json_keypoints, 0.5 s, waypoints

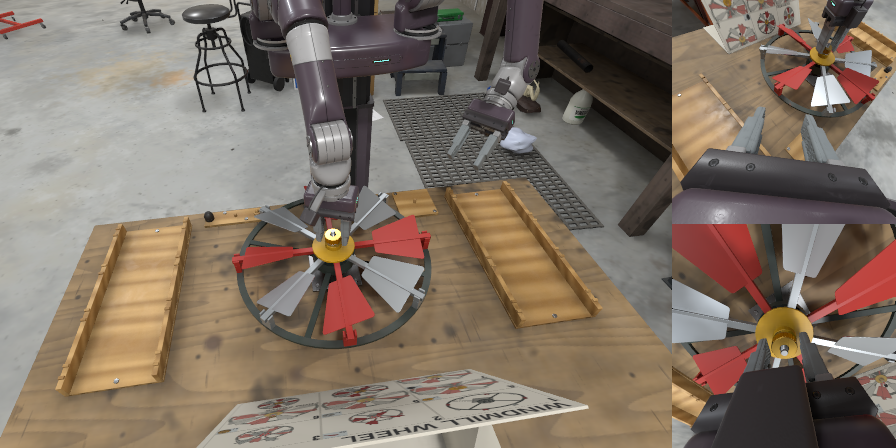R 580 -122 117, 0 0 -100, 37 93 0, 43. L 472 190 197, 50 -60 -62, -77 -64 0, 52. Base. Camera 1092 -181 672, -70 9 -71, 15 99 -2
{"right": {"points": [580.7, -121.7, 236.8, 568.7, -151.2, 116.9, 591.9, -92.4, 116.8]}, "left": {"points": [411.4, 262.3, 271.8, 444.0, 167.1, 197.3, 499.2, 212.9, 197.4]}, "base": [0.0, 0.0, 0.000]}

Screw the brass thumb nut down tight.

{"right": {"points": [579.8, -122.2, 237.0, 578.1, -133.3, 117.0, 581.8, -110.5, 117.1]}, "left": {"points": [411.5, 262.1, 271.8, 444.1, 167.0, 197.2, 499.3, 212.8, 197.4]}}
